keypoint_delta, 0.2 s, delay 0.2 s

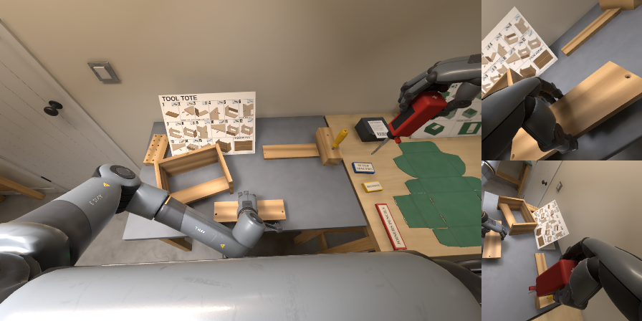R 404 288 317, 3 100 2, -76 1 65, 36, tips 10 20 123, 26 72 124, 6 73 124, -14 43 57. L 36 719 218, -1 100 1, 4 1 -100, 74, tips 16 -3 124, 28 -93 125, 6 -94 125, -17 -94 121. Base. Head -2 58. Camera 781, 0 85 53, 100 0 0

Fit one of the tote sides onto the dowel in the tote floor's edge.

R500499499488499511511499491t509542485i498477493m500477490r500500500 L500495499500500515501500486t503460494i498524499m500511500r500506500 B500500500
